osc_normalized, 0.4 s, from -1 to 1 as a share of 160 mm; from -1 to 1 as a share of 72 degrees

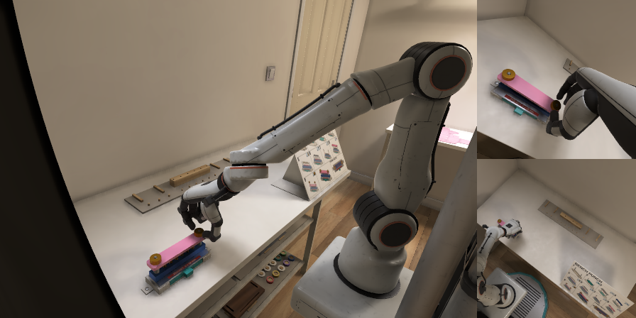R 458 249 877, 0 0 -100, 100 2 0, 19, tips 24 38 155, 24 95 157, 9 62 105, -14 57 94, -30 55 85. Base. Camera -19 693 1406, 57 -71 -41, -76 -65 7

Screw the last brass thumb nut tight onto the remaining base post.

[0.000, 0.000, 0.000, -0.001, 0.003, 0.003, 0.82, 0.006, 0.031, 0.000, 0.008, -0.029, 0.000, 0.000, 0.000, 0.000, 0.000, 0.000, 0.000, 0.000, 0.000, 0.000, 0.000, 0.000, 0.000]
